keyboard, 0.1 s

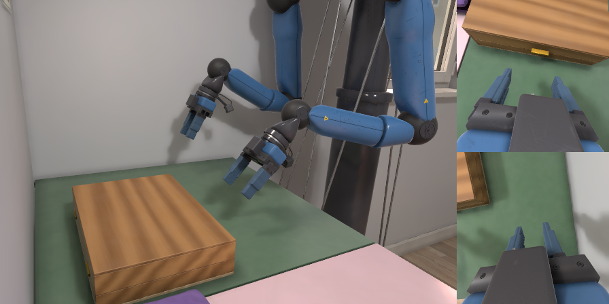R -116 263 1077, -40 89 -21, -47 0 88, 38. L 39 308 762, -61 73 -32, -47 0 88, 80. Base. Camera 410, 1 29 96, 100 -5 0

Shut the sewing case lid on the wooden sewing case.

L> d8 r6 s1 i1 l2
